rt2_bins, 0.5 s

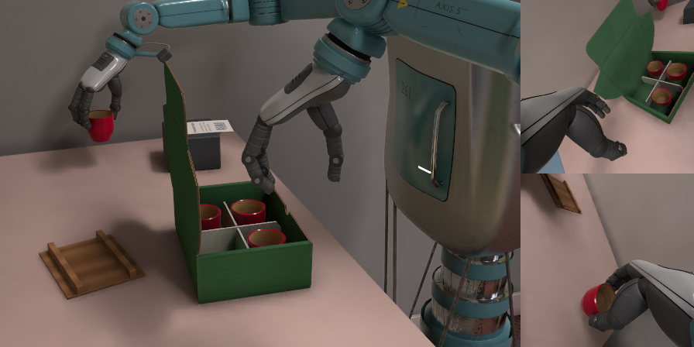R 651 -409 105, 11 -18 -98, 83 56 -1, 50, tips 15 11 125, 21 77 125, 4 76 126. L 425 232 220, -14 4 -99, -94 30 14, 63, tips 15 -8 124, 21 -86 125, 4 -86 125. Base. Camera 653 911 525, -23 -89 -39, -97 25 0

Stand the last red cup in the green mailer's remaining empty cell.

0 93 193 188 129 128 165 161 128 128 128 128 128 128 128 128 128 128 128 128 128 128 128 86 128 128 128 128 128 128 128 128 128 128 128 128
